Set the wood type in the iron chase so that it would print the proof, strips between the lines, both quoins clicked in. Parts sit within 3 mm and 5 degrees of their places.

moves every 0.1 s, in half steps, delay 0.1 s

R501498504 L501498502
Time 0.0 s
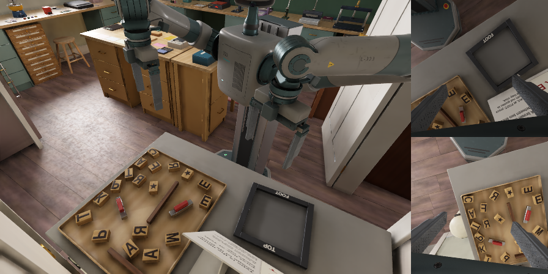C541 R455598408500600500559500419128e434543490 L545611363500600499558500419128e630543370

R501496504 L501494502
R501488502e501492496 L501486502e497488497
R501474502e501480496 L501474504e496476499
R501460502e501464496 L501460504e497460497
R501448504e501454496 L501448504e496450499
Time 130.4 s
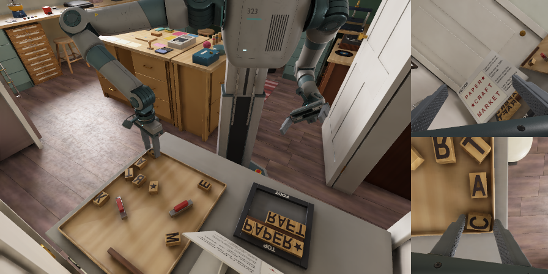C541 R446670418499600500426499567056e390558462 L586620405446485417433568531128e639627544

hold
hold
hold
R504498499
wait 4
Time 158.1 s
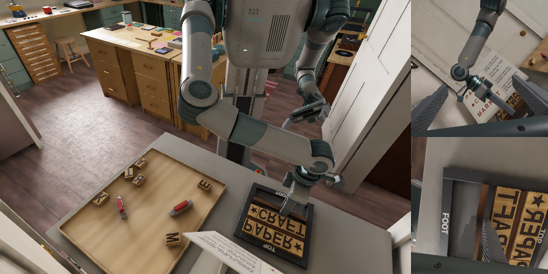C541 R570669351496600501457499410013e496579377 L586620405446485417433568531128e639627544

R498508501498500493500
R497506503497500495500
hold
hold
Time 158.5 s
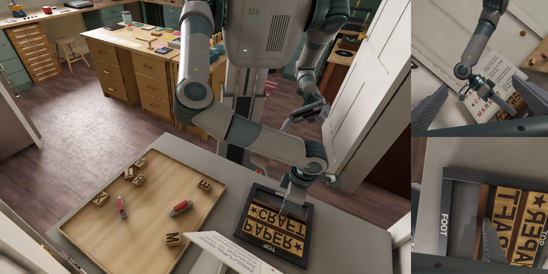C541 R569671351499600500457499410013e493581378 L586620404446485417433568531128e639627544

hold
R498498501500500500510
R498498501500500500505
R498496501
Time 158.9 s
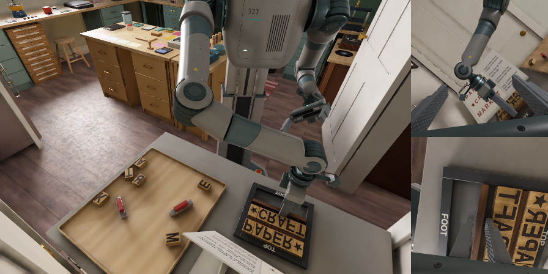C541 R569671351499600500457499410023e492581378 L586620405446485417433568531128e639627544

R498484499
R499468502
R499452502
R499446502
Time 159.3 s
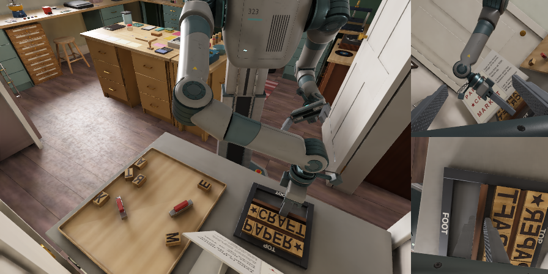C541 R569668351499600500457499410018e492580378 L586620404446485417433568531128e639627544

R498458501
hold
hold
R499496502
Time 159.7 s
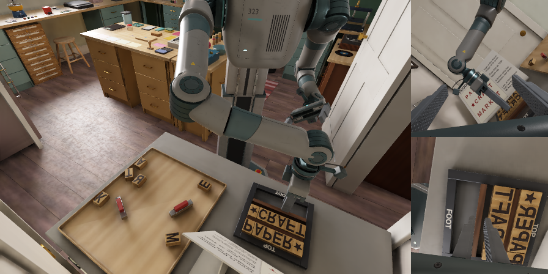C541 R569662351499600499457499410018e491576376 L586620405446485417433567531128e639627544

hold
hold
R480484507500498500538
R455470515500494500500
R415462525500488500500
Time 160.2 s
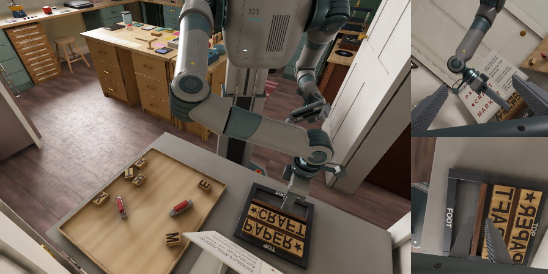C541 R568661351499600500458499409039e490576376 L586620404446485417433567531128e639627544

R383466535500484500500e380468509
R357476540500480500500e358470520
R343486545500478500500e346474533
R338494548502476501500e345478546
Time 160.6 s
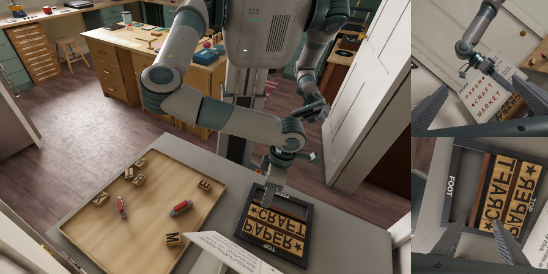C541 R550656356499600499466498406056e473571377 L586620405446485417433568531128e639627544

R336496547502476501500
R336496547502476501500
R336498547502476501500
R336498549502476501500
